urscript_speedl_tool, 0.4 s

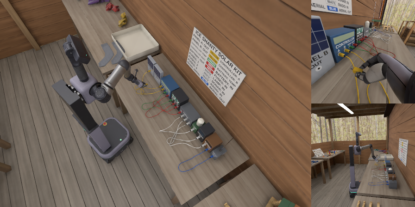R -83 1459 1093, 59 72 35, 52 -1 -86, 2, tips 14 29 104, 13 50 105, 6 38 52, -8 36 47. Base. Camera 2340, 1 86 52, 100 -1 0

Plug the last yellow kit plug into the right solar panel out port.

speedl(in_tool([0.000, 0.000, 0.000, 0.00, 0.00, 0.00]), a=5)
rq_move(255)
set_thumb([-0.003, -0.028, 0.015])
set_index([-0.004, 0.028, 0.016])
set_middle([0.000, 0.000, 0.000])
set_ring([0.000, 0.000, -0.003])
set_base([0.000, 0.000, 0.000])
